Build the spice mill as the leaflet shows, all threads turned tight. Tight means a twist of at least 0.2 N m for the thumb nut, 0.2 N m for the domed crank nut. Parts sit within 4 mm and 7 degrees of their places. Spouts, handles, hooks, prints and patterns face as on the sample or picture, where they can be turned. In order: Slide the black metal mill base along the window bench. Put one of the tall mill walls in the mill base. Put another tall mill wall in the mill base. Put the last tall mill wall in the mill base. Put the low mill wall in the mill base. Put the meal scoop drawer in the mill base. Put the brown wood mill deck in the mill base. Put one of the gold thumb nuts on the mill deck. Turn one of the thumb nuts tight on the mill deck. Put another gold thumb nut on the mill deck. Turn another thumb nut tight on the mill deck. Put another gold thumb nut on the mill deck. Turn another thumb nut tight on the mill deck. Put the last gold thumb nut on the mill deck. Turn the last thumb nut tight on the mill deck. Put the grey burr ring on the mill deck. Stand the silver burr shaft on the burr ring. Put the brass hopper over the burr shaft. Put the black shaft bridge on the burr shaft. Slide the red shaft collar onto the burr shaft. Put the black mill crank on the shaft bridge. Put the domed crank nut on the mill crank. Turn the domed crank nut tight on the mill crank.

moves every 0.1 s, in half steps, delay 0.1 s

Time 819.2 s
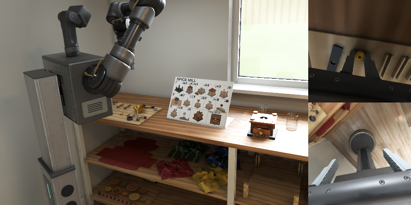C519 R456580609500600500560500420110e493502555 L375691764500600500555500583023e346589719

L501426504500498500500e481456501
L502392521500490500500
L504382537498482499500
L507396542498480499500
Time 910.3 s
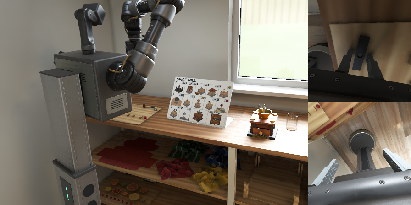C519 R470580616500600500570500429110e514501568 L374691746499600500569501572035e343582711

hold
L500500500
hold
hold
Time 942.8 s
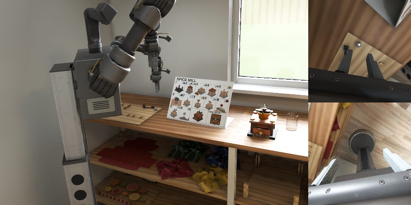C519 R491580590500600500520500402110e502501527 L492658746500600500482499402035e436567739

L451580569e474542509
L459566555
L470546539
L484524518
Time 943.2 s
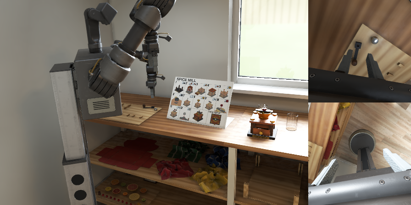C519 R491580590500600500520500402110e502501527 L484672757499600500482500402035e433574740

hold
L500500500
hold
hold
L499526496501498498500
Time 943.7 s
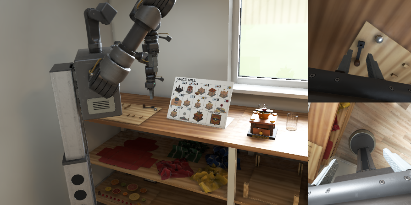C519 R491580590500600500520500402110e502501527 L483673758499600500482500402035e433574740

L500554492
L500572492500498500500
L501572496
L501562498
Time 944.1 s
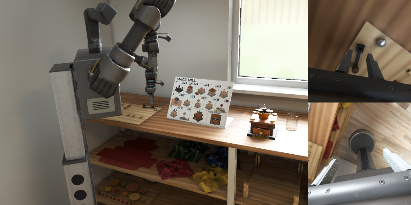C519 R491580590500600500520500402110e502501527 L483685757500600500483500401035e436579740

L500544500
L500524500
L498508499
hold
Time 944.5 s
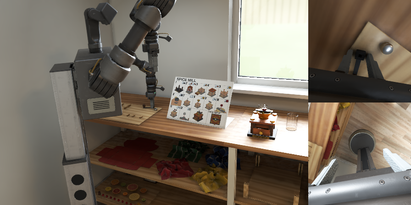C519 R491580590500600500520500402110e502501527 L483691757500600500483500401035e439582739

hold
hold
L500498500500500500465
hold
hold
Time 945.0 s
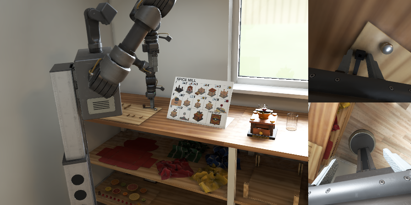C519 R491580590500600500520500402110e502501527 L483691757500600500483500401022e438582739

hold
hold
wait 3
L501470498
L502442492500496500500
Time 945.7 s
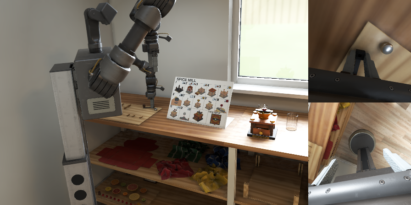C519 R491580590500600500520500402110e502501527 L483690757500600500483500401021e438581739

L505422470500478500500
L506422443500458500500
L508432423500442500500
L508444415499434502500
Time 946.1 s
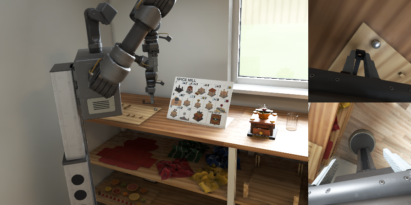C519 R491580590500600500520500402110e502501527 L484676750501600501502501400021e431576741

L505452412499430502500
L503452411498428501500
L499452412498428499500
L495450411498428499500
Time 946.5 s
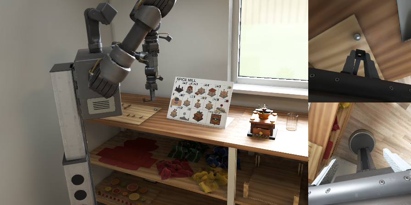C519 R491580590500600500520500402110e502501527 L485667733500600500547500412021e429574741

L490452412499430502500
L489452416499430502500e515476498
L488454419499432502500e520468497
L487458425498436501500e518462497
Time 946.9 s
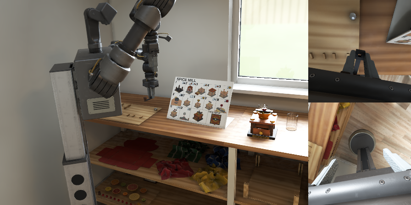C519 R491580590500600500520500402110e502501527 L483657717501600501582500443021e431570740

L486466440498448501500e516466496
L488474457498462501500
L492486477499480502500
hold
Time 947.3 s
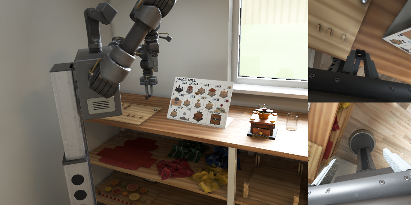C519 R491580590500600500520500402110e502501527 L480650706500600500596500473021e434565740

L501500498
hold
hold
B502500497
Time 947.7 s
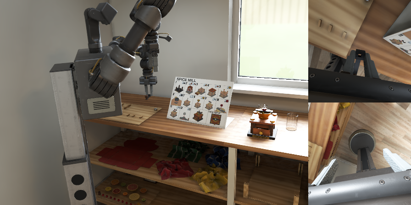C519 R491580590500600500520500402110e502501527 L480651706500600500596500473021e434565740

B510500486
B521500473
L511500497 B532499464
B540499459
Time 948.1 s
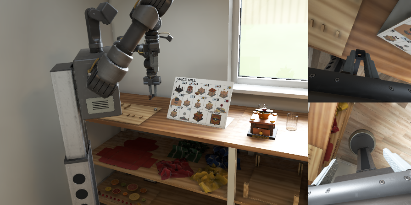C519 R496579585501600500512500401110e505501520 L494650701501600500594500465021e457565738

B548499448
B553498440
R499500496 B555498434
L502498494 B553498434
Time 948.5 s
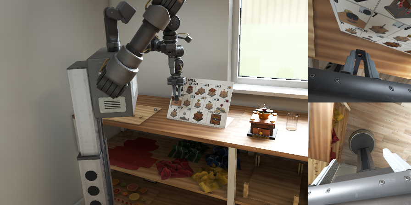C519 R519580572500600500493500400110e513501505 L538651686500600500586500449021e509565728

B551499436
B547499440
B540499448
L493498502 B531500458
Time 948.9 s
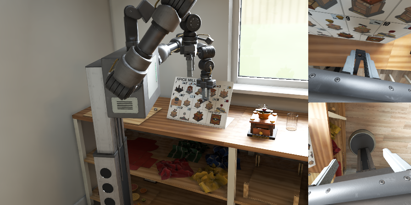C519 R537580552499600500475500403110e518501489 L578651661499600501575501433021e556565710

B520501473
R490496505 L490496505 B509501487
hold
L491498508
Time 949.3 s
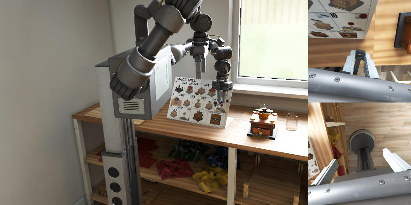C519 R543580545499600501468500405110e520501485 L590651651499600501570501429021e566565704

hold
hold
hold
hold
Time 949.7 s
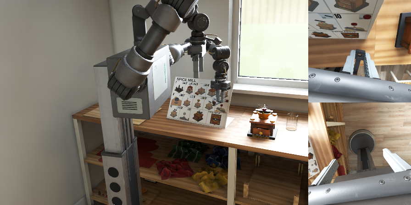C519 R541580546500600500468500405110e519501485 L589651652500600500570500429021e566565704

hold
L498498501
hold
hold
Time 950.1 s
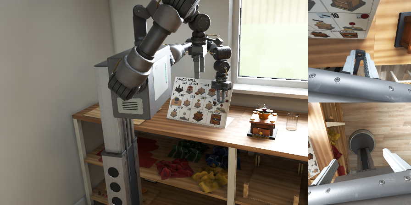C519 R541580546500600500468500405110e519501485 L589651652500600500570500428021e567565704

L520496495500484500500 B500500500
L538494492500468500500e518484482
L559490490500450500500e527472472
L573486486500438500500
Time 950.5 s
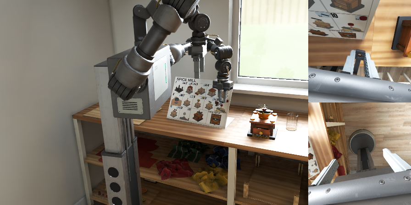C519 R541580546500600500468500405110e519501485 L594650651500600500579501439021e570563701

L578484483500432500500
L581486480501430498500
L581486478501432498500
L583486474501430498500
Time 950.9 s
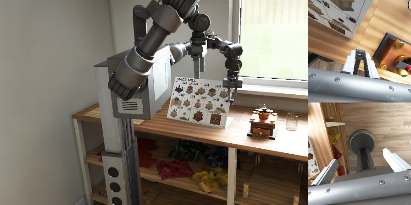C519 R541580546500600500468500405110e519501485 L609647647500600500598500480021e577560692

L579486471500430500500e543478440
L580486469500430500500e543472433
L580484467501430498500e541478431
L579488465501432498500e539494432
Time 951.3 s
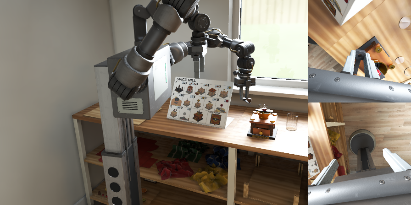C519 R541580546500600500468500405110e519501485 L625645642499600500596501527021e585556680

L578490462501430498500e540504426
L576494460500430500500e540508420
L574494459501434498500
L568496460501438498500e534508414
